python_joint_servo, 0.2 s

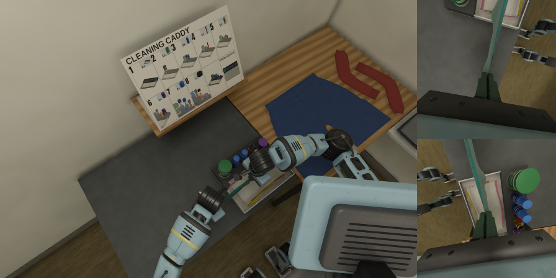R joints 106 25 -77 102 83 -101 -15, 479 -80 198, 0 0 -100, 100 1 0, 2. L joints 110 34 -81 106 87 -97 -19, 477 138 199, -1 0 -100, -100 0 1, 2. Torso joints 417. Base. Camera 374 229 1210, 32 -24 -92, -60 -80 0
right.servo_j([1.844, 0.431, -1.337, 1.772, 1.444, -1.761, -0.267])
right.gripper.move(0.002)
left.servo_j([1.917, 0.601, -1.422, 1.850, 1.522, -1.687, -0.336])
left.gripper.move(0.002)
torso.move(0.417)
base.move(0.000, 0.000, 0.000)

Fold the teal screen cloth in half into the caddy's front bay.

right.servo_j([1.838, 0.496, -1.325, 1.786, 1.446, -1.763, -0.318])
right.gripper.move(0.000)
left.servo_j([1.918, 0.522, -1.424, 1.792, 1.513, -1.690, -0.315])
left.gripper.move(0.000)
